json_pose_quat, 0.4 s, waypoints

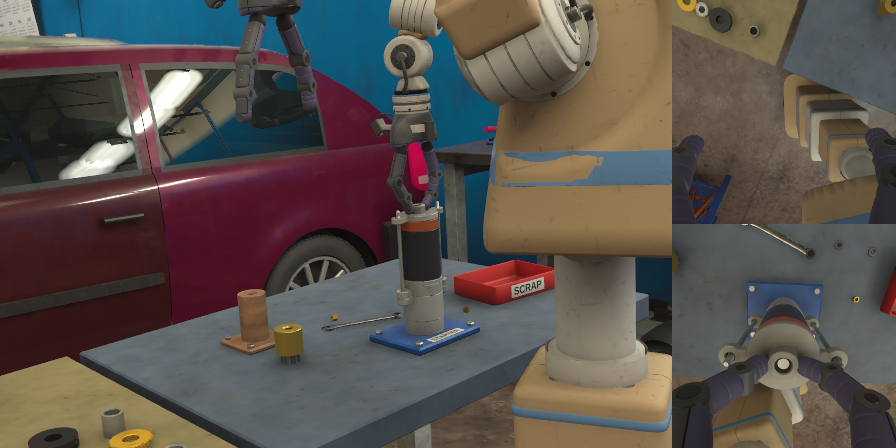R 313 -211 230, -1 0 -100, -40 -92 0, 21, tips 0 -20 146, 0 18 146. L 301 240 426, 0 0 -100, 0 -100 0, 126, tips 0 75 146, 0 -74 147. Base. Camera -158 1050 470, 43 -88 -19, -90 -43 -7
{"right": {"position": [0.313, -0.211, 0.230], "rotation": [0.001, 0.979, -0.205, -0.004], "gripper": 0.021, "thumb": [0.000, -0.020, 0.146], "index": [0.000, 0.018, 0.146]}, "left": {"position": [0.301, 0.240, 0.426], "rotation": [0.001, -1.000, 0.000, 0.001], "gripper": 0.126, "thumb": [0.000, 0.075, 0.146], "index": [0.000, -0.074, 0.147]}, "base": [0.000, 0.000, 0.000]}

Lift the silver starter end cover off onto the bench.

{"right": {"position": [0.313, -0.210, 0.239], "gripper": 0.006, "thumb": [0.000, -0.012, 0.142], "index": [0.000, 0.006, 0.141]}, "left": {"rotation": [0.000, -1.000, 0.000, 0.000]}}
